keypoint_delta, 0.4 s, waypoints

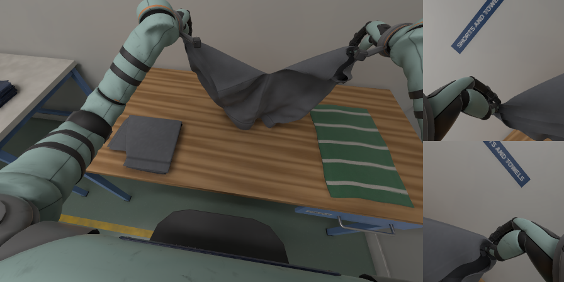R 413 275 499, 8 87 49, 13 -50 86, 0, tips 14 35 103, 18 48 105, 4 49 105. L -76 274 575, 7 87 50, -14 50 -85, 0, tips 9 -40 101, 18 -45 104, 2 -49 106. Base. Head 8 55. Camera 1475, 0 84 55, 100 1 0

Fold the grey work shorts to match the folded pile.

R518470516505480533503480523t503526486i499480490m500489495 L497470516506482530506478526t507478487i499516492m502511495 B500501500
